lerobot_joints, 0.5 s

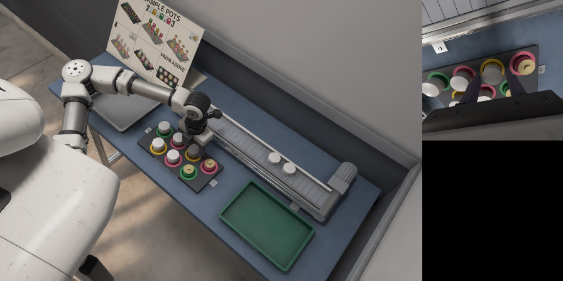R joints -36 96 85 122 82 92 111, 609 -173 55, 0 0 -100, -29 -96 0, 51. Torso joints 624. Base. Camera 39 -418 1004, 54 18 -82, 42 -91 8
{"j1.pos": -36.2, "j2.pos": 95.9, "j3.pos": 84.7, "j4.pos": 122.0, "j5.pos": 82.2, "j6.pos": 91.5, "j7.pos": 110.5, "grip.pos": 47, "t1.pos": 624.2, "forward.pos": 0.0, "left.pos": 0.0, "turn_left.pos": 0.0}

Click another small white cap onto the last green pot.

{"j1.pos": -35.7, "j2.pos": 97.9, "j3.pos": 81.7, "j4.pos": 120.7, "j5.pos": 79.1, "j6.pos": 93.2, "j7.pos": 109.3, "grip.pos": 48, "t1.pos": 624.3, "forward.pos": 0.0, "left.pos": 0.0, "turn_left.pos": 0.0}
